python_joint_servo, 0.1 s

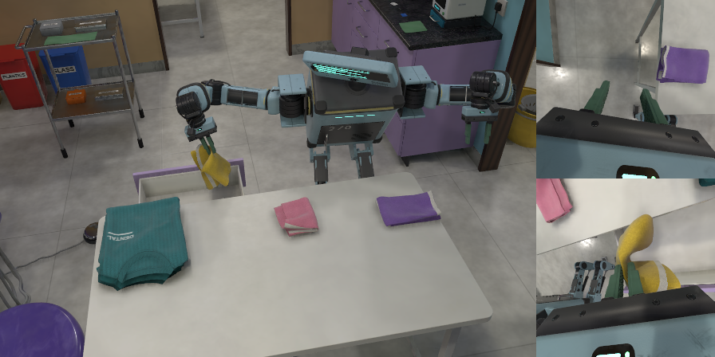R joints 121 110 -62 102 115 -106 -4, 298 -577 975, 15 29 -94, 8 -96 -28, 9. L joints 126 78 -50 123 99 -107 40, 424 384 1028, 37 -3 -93, -9 -100 0, 55. Torso joints 288. Base. Camera 1879 -402 2172, -76 2 -65, 6 100 -5
right.servo_j([2.113, 1.926, -1.078, 1.772, 2.011, -1.856, -0.068])
right.gripper.move(0.009)
left.servo_j([2.191, 1.368, -0.878, 2.148, 1.725, -1.869, 0.701])
left.gripper.move(0.055)
torso.move(0.288)
base.move(0.000, 0.000, 0.000)

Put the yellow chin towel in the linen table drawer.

right.servo_j([2.005, 2.010, -1.113, 1.786, 2.033, -1.741, -0.174])
right.gripper.move(0.006)
left.servo_j([2.193, 1.365, -0.878, 2.147, 1.725, -1.872, 0.701])
